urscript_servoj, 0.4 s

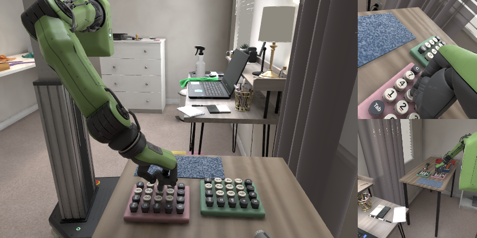R joints -53 90 63 35 82, 329 -621 45, 1 2 -100, 98 20 1, 0, tips 21 44 80, 17 46 124, 6 43 75, -10 40 67. Torso joints 668. Base. Camera 335 -1141 434, 7 93 -37, 100 -7 1
servoj([-0.9271, 1.5668, 1.0977, 0.6138, 1.4260])
rq_move(255)
set_thumb([0.021, 0.044, 0.080])
set_index([0.017, 0.046, 0.124])
set_middle([0.006, 0.043, 0.075])
set_ring([-0.010, 0.040, 0.067])
set_torso([0.668])
set_base([0.000, 0.000, 0.0000])

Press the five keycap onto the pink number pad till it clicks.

servoj([-0.9411, 1.6034, 1.0570, 0.7253, 1.4760])
set_thumb([0.022, 0.045, 0.081])
set_index([0.016, 0.048, 0.125])
set_torso([0.664])
set_base([0.000, 0.000, -0.0013])
